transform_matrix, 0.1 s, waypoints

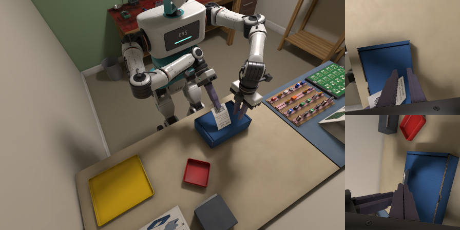R 491 -32 166, 78 -3 -63, -63 2 -78, 0. L 569 30 137, 0 -2 -100, 100 -2 0, 22. Base. Camera 868 -418 824, -55 22 -80, 50 86 -10
right matrix: -0.031 -0.627 0.778 0.491 -1.000 0.017 -0.026 -0.032 0.003 -0.779 -0.627 0.166; gripper: 0.000
left matrix: 0.019 1.000 0.001 0.569 1.000 -0.019 -0.018 0.030 -0.018 0.001 -1.000 0.137; gripper: 0.022
base: 0.000 0.000 0.000

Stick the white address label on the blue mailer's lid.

right matrix: -0.026 -0.632 0.775 0.491 -1.000 0.015 -0.021 -0.033 0.002 -0.775 -0.632 0.166
left matrix: 0.018 1.000 0.001 0.569 1.000 -0.018 -0.018 0.030 -0.018 0.002 -1.000 0.136
